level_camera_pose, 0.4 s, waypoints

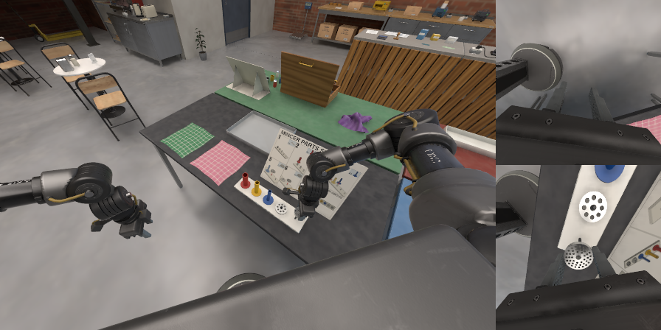R 230 694 303, 1 100 -1, 9 1 100, 50. L -373 625 210, 0 100 0, -24 0 97, 42. Base. Head -14 50. Camera 796, 0 77 64, 100 0 0
R558673326501600499509501600050 L407656302500600500476500597042 B500500500 E500500

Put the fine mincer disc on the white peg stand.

R558682326500600500510500600040
